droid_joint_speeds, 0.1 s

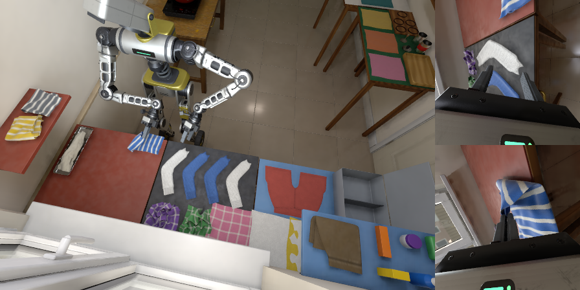R joints 36 9 -98 98 -23 -103 -166, 382 -3 839, 85 -18 -50, -49 10 -86, 3. L joints 64 80 -119 131 -16 -36 0, 351 254 870, 67 -26 -69, -65 25 -72, 60. Torso joints 474. Base. Camera 867 557 1980, -43 -9 -90, -25 97 2

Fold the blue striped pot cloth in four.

[0.00, -0.22, -0.01, -0.14, 0.02, -0.02, -0.06, 0.95, 0.00, 0.00, 0.00, 0.00, 0.00, 0.00, 0.00, 0.45, 0.000, 0.000, 0.000, 0.00]
